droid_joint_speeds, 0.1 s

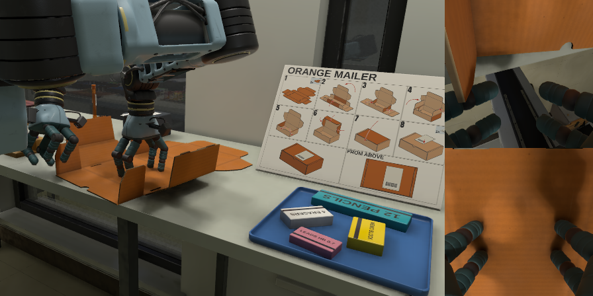R joints 97 17 -110 96 -86 71 81, 430 -15 876, 0 0 -100, -100 6 0, 71, tips 19 -44 130, 19 44 130, -19 43 130, -19 -43 130. L joints 101 56 -118 134 -74 57 -23, 265 93 899, -29 -35 -89, 4 -93 36, 33, tips 19 25 109, 19 -25 109, -19 -25 110, -19 25 109. Torso joints 683. Base. Camera -158 -618 1174, 81 52 -27, 55 -83 5

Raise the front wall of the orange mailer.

[0.00, 0.00, 0.00, 0.00, 0.00, 0.00, 0.00, 0.39, 0.000, 0.000, 0.000, 0.000, -0.008, 0.011, 0.000, 0.000, 0.000, 0.000, 0.000, 0.000, -0.02, -0.04, 0.09, -0.20, 0.16, 0.05, -0.18, 0.70, 0.000, 0.000, 0.000, 0.000, 0.000, 0.000, 0.000, 0.000, 0.000, 0.000, 0.000, 0.000, 0.000, 0.000, 0.000, 0.00]
